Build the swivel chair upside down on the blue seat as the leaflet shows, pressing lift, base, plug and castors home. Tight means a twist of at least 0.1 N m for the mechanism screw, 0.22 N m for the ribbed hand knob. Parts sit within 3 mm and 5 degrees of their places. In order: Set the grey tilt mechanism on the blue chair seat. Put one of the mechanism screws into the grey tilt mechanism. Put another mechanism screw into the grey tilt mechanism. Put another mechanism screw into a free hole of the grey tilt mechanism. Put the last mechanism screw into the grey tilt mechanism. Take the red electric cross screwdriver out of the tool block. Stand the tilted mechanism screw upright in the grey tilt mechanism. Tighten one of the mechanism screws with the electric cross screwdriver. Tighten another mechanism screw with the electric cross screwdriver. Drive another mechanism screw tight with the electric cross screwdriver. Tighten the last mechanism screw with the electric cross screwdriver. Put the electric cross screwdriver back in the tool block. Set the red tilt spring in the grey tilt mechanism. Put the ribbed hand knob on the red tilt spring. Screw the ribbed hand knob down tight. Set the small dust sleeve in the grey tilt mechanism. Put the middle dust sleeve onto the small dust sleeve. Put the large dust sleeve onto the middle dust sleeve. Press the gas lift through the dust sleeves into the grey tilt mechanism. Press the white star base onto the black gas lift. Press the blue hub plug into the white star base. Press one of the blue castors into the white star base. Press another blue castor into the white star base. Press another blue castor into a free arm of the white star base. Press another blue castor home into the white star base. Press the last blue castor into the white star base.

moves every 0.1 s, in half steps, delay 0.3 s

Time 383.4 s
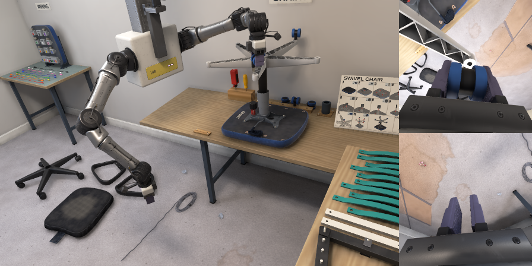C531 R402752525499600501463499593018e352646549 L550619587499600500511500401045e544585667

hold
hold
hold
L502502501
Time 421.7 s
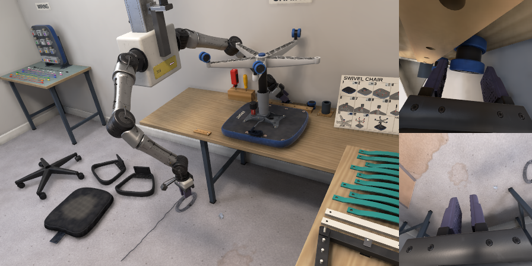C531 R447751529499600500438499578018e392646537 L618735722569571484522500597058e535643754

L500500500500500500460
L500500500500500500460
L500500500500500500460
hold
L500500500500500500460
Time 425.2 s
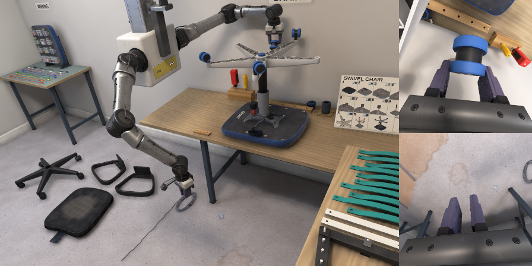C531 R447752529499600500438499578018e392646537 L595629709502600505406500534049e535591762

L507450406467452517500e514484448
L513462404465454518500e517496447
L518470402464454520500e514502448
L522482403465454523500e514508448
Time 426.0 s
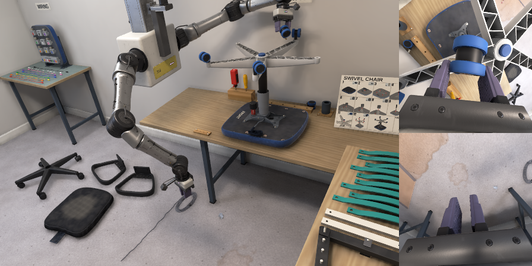C531 R447751529499600500438499578018e392646537 L599609670488588453410471468049e542587738

L524502406463456522500
L524502408462458524500
L522504412462462524500e506526470
L520506428468470520500
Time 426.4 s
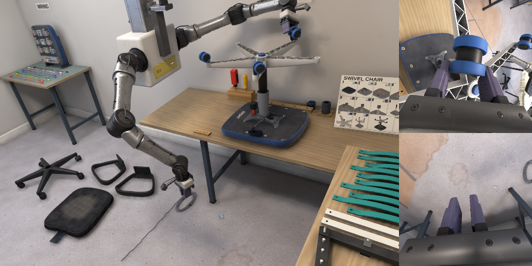C531 R447752529499600500438499578018e392646537 L604608649495570429431446452049e544593730

L516504450477478514500
L508502475486488507500
L502502494
hold
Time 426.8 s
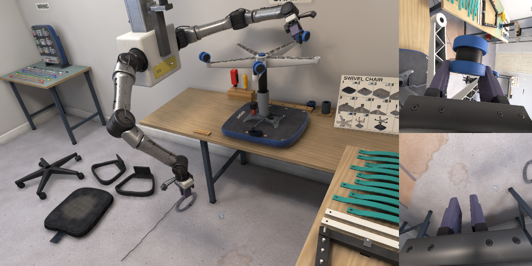C531 R447751529499600500438499578018e392646537 L609609630505549413456423454049e545598723

hold
B501499500
B510499500
B525500500
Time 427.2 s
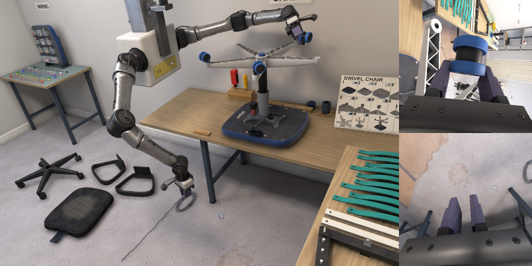C531 R447752529499600500438499578018e392646537 L609609629506547412458421455049e546599724

B538499500
B543498500
B539499500
B525499500
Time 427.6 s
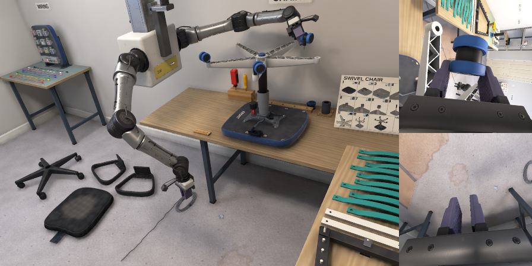C531 R452752526499600501438499578018e400646531 L614610626506547412458421455049e553599718

hold
hold
hold
hold
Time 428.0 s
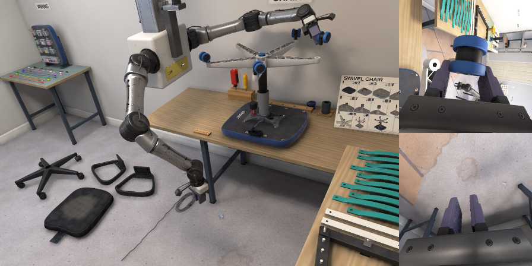C531 R466751516500600500438499578018e410646525 L627609617506547412457421455049e563599711

hold
hold
hold
L496512505
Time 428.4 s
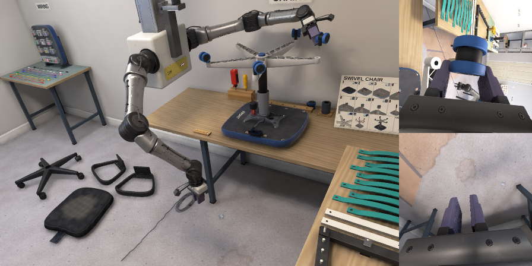C531 R464752517499600500438499578018e409646525 L626609618506547412458421455049e562599712

L493524506499500497500
L490534509497500497500
L487536510
L493528508498500499500
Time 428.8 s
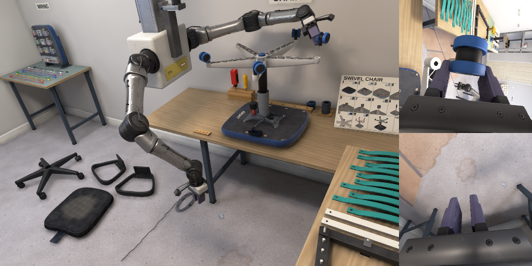C531 R464752517499600500438499578018e409646525 L626611618507547412458421455049e563600714

L499516502
L503508499
hold
hold
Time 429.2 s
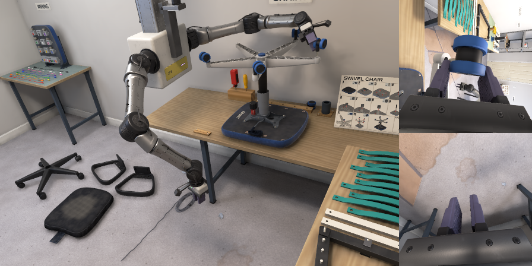C531 R464752517499600500438499578018e409646525 L624618620507545411456421456049e563604718

hold
hold
hold
L500502500
L500504500
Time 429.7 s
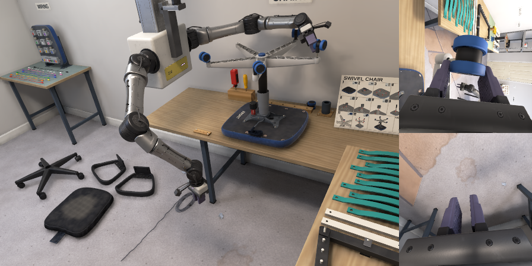C531 R464752517499600500438499578018e409646525 L624618620507545411456421456049e563604718

L499508502
L500510500
L500510500
L500514500
L497516501
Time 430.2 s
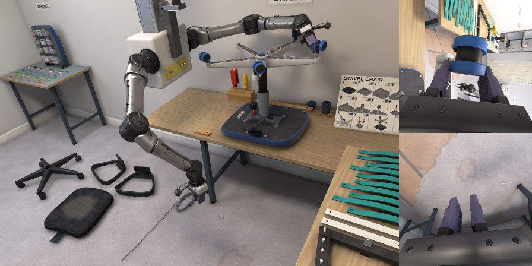C531 R464751517499600500438499578018e409646525 L624619620508545411456421457049e563605719

L499512502
L499510502
L499508502
L499508502500500500500
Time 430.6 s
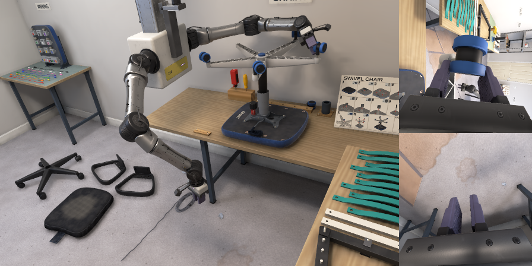C531 R464752517499600500438499578018e409646525 L624622620508545411456421456049e563606719

L499510502
L499508502
L499506502
hold
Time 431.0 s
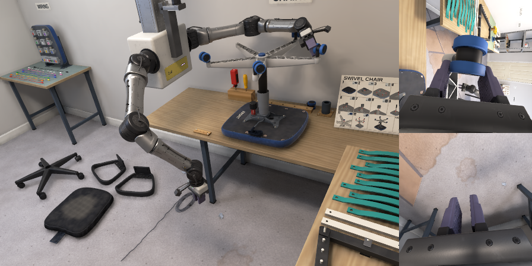C531 R464751517499600500438499578018e409646525 L624624620508545411456421457049e563608719

hold
L498512499
L498516499
L497520501
L497524501
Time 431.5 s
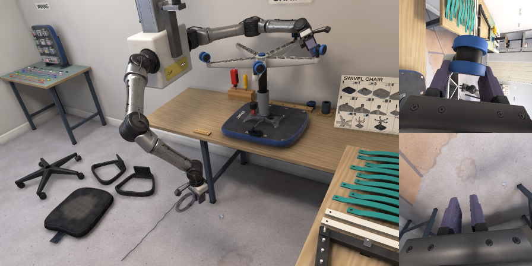C531 R464751517499600500438499578018e409646525 L624624620508544411456421457049e563608719

L497526501e502500494
hold
L497524501506500502500
hold
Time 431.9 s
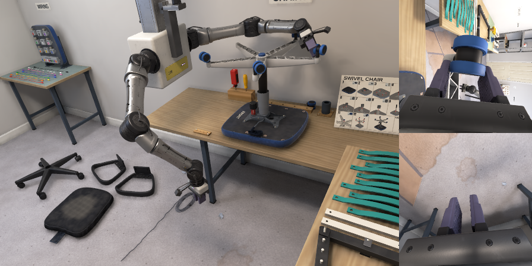C531 R465751517499600500438499578018e409646525 L624624620508543410455421458049e563608720

hold
L497526501
L497530501
L497532501
L497534501
